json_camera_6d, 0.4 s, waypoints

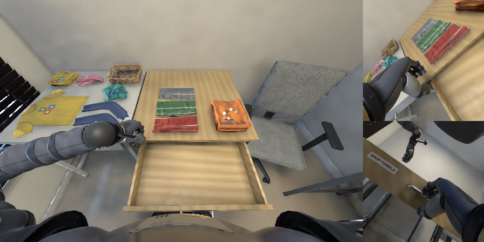R 62 431 558, -19 -48 86, -13 -85 -51, 39, tips 15 20 124, 21 74 125, 5 74 125, -12 74 121, -28 76 109. L -188 77 553, 0 61 79, -15 78 -61, 38, tips 15 -20 124, 21 -74 125, 4 -74 126, -12 -74 122, -27 -76 109. Base. Head 0 52. Camera 1407, 0 -62 -79
{"right": {"position": [0.062, 0.431, 0.558], "rotation": [-0.972, 0.211, -0.103, -0.131, -0.852, -0.507], "gripper": 0.039, "thumb": [0.015, 0.020, 0.124], "index": [0.021, 0.074, 0.125], "middle": [0.005, 0.074, 0.125], "ring": [-0.012, 0.074, 0.121], "little": [-0.028, 0.076, 0.109]}, "left": {"position": [-0.188, 0.077, 0.553], "rotation": [0.989, 0.116, -0.094, -0.149, 0.780, -0.608], "gripper": 0.038, "thumb": [0.015, -0.020, 0.124], "index": [0.021, -0.074, 0.125], "middle": [0.004, -0.074, 0.126], "ring": [-0.012, -0.074, 0.122], "little": [-0.027, -0.076, 0.109]}, "base": [0.000, 0.000, 0.000], "head": [0.001, 0.909]}

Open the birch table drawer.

{"right": {"position": [0.067, 0.431, 0.557], "rotation": [-0.969, 0.208, -0.130, -0.135, -0.893, -0.430], "gripper": 0.039, "thumb": [0.015, 0.021, 0.124], "index": [0.021, 0.074, 0.125], "middle": [0.004, 0.075, 0.125], "ring": [-0.012, 0.077, 0.122], "little": [-0.028, 0.077, 0.110]}, "left": {"position": [-0.188, 0.077, 0.554], "rotation": [0.988, 0.119, -0.097, -0.154, 0.779, -0.607], "gripper": 0.039, "thumb": [0.015, -0.020, 0.124], "index": [0.021, -0.074, 0.125], "middle": [0.004, -0.074, 0.126], "ring": [-0.012, -0.074, 0.122], "little": [-0.027, -0.076, 0.109]}, "base": [0.000, 0.000, 0.000], "head": [-0.001, 0.908]}
